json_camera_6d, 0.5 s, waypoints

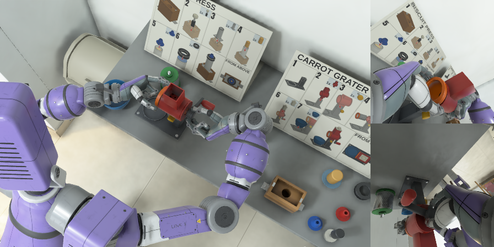R 24 -27 1293, -85 -49 19, -31 75 58, 22, tips 16 27 124, 24 64 125, 6 65 125, -10 43 56. L -77 -87 1318, 85 49 -19, -52 78 -35, 76, tips 16 -2 124, 24 -93 126, 7 -93 125, -10 -43 56. Base. Camera 1369, -1 -34 -94
{"right": {"position": [0.024, -0.027, 1.293], "rotation": [0.428, -0.437, 0.791, -0.305, 0.754, 0.582], "gripper": 0.022, "thumb": [0.016, 0.027, 0.124], "index": [0.024, 0.064, 0.125], "middle": [0.006, 0.065, 0.125], "ring": [-0.010, 0.043, 0.056]}, "left": {"position": [-0.077, -0.087, 1.318], "rotation": [0.024, -0.398, -0.917, -0.523, 0.776, -0.351], "gripper": 0.076, "thumb": [0.016, -0.002, 0.124], "index": [0.024, -0.093, 0.126], "middle": [0.007, -0.093, 0.125], "ring": [-0.010, -0.043, 0.056]}, "base": [0.000, 0.000, 0.000]}

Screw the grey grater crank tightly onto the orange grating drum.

{"right": {"position": [0.024, -0.027, 1.293], "rotation": [0.506, -0.860, 0.066, 0.126, 0.150, 0.981], "gripper": 0.008, "thumb": [0.016, 0.049, 0.116], "index": [0.022, 0.053, 0.122], "middle": [0.006, 0.054, 0.120], "ring": [-0.010, 0.042, 0.056]}, "left": {"position": [-0.077, -0.086, 1.317], "rotation": [0.431, -0.863, -0.265, -0.293, 0.145, -0.945], "gripper": 0.082, "thumb": [0.015, 0.002, 0.124], "index": [0.023, -0.095, 0.126], "middle": [0.007, -0.095, 0.125], "ring": [-0.010, -0.041, 0.065]}, "base": [0.000, 0.000, 0.000]}
